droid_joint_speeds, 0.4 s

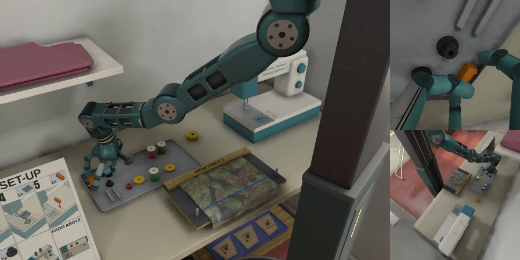R joints -26 44 38 -13 -94 -45, 551 247 16, 12 36 -93, 30 88 38, 54, tips 0 17 124, 38 22 152, -39 22 153. Torso joints 677. Base. Camera -260 671 771, 56 -62 -55, -75 -66 -2

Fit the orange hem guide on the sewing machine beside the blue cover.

[0.04, -0.21, 0.37, 0.12, -0.03, -0.05, 0.64, 0.000, 0.000, 0.006, 0.000, 0.000, 0.000, 0.000, 0.000, 0.000, 0.000, 0.000, 0.000, 0.000]
